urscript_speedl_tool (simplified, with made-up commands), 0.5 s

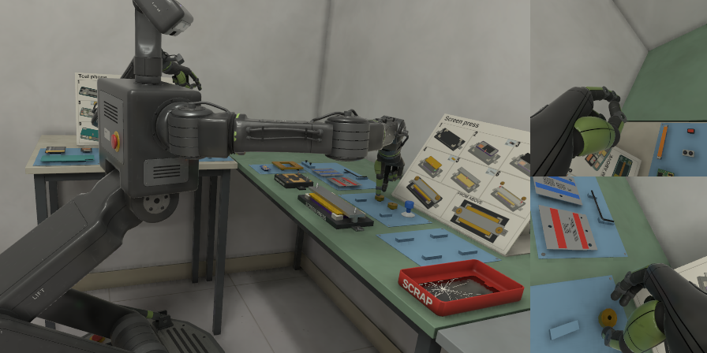R 375 364 1203, 1 100 -1, 40 0 92, 36, tips 15 21 124, 24 72 125, 6 72 125, -10 40 66, -21 39 60. L -281 173 1602, 17 94 30, -49 34 -80, 0, tips 33 -78 94, 29 -110 121, 5 -40 64, -10 -37 59, -22 -38 55. Base. Camera 403, 2 28 96, 100 -8 0

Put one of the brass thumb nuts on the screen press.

right: speedl(in_tool([0.000, 0.001, 0.043, 0.00, 0.02, 0.00]), a=5)
right: rq_move(159)
right: set_thumb([0.000, 0.000, 0.000])
right: set_index([0.000, 0.000, 0.000])
right: set_middle([0.000, 0.000, 0.000])
right: set_ring([0.000, 0.000, 0.000])
right: set_little([0.000, 0.000, 0.000])
left: speedl(in_tool([0.000, 0.000, 0.000, 0.00, 0.00, 0.00]), a=5)
left: rq_move(255)
left: set_thumb([0.000, 0.000, 0.000])
left: set_index([0.000, 0.000, 0.000])
left: set_middle([0.000, 0.000, 0.000])
left: set_ring([0.000, 0.000, 0.000])
left: set_little([0.000, 0.000, 0.000])
set_base([0.000, 0.000, 0.000])
